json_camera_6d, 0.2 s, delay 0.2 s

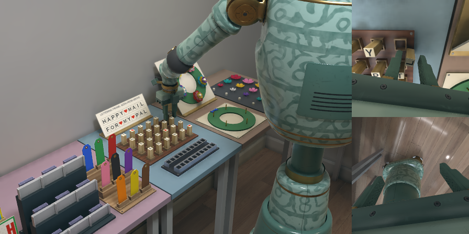R 626 -9 1749, -1 87 49, 99 6 -8, 110. L -25 -5 1830, -1 87 49, 81 -28 51, 32. Base. Camera 924, 1 -87 -49
{"right": {"position": [0.626, -0.009, 1.749], "rotation": [0.101, -0.483, 0.870, 0.995, 0.058, -0.084], "gripper": 0.110}, "left": {"position": [-0.025, -0.005, 1.830], "rotation": [-0.584, -0.402, 0.705, 0.811, -0.278, 0.514], "gripper": 0.032}, "base": [0.000, 0.000, 0.000]}

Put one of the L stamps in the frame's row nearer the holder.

{"right": {"position": [0.626, -0.008, 1.749], "rotation": [0.101, -0.483, 0.870, 0.995, 0.058, -0.084], "gripper": 0.110}, "left": {"position": [-0.026, -0.006, 1.829], "rotation": [-0.584, -0.401, 0.705, 0.811, -0.278, 0.514], "gripper": 0.000}, "base": [0.000, 0.000, 0.000]}
